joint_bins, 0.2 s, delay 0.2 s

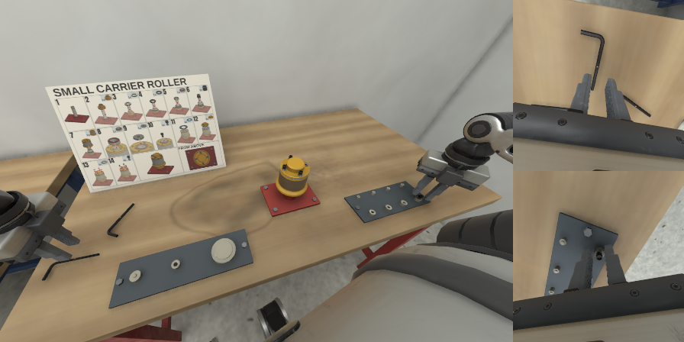R joints 109 124 -108 101 79 -90 45, 171 -602 33, 0 0 -100, -91 -40 0, 20. L joints 98 57 -108 107 91 -78 -55, 425 259 48, 0 0 -100, 97 -26 0, 22. Torso joints 364. Base. Camera 113 -37 421, 64 -32 -70, -45 -89 0

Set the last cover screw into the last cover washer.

128 128 128 128 128 128 128 0 128 128 128 128 128 128 128 50 128 128 128 128
